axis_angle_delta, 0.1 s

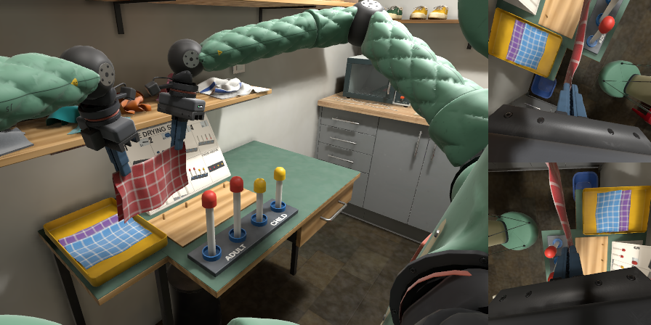R 731 -32 359, 2 23 -97, 98 18 7, 3. L 701 132 361, 11 -20 -97, -98 -18 -7, 3. Base. Camera 119 407 645, 60 -68 -42, -75 -66 0

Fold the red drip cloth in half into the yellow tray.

right position: 2.5 -0.7 -2.1; rotation: 0.11 -0.48 0.87 5.9; gripper: 0.5
left position: 1.0 -0.8 -2.1; rotation: 0.07 -0.48 0.88 5.8; gripper: 0.6
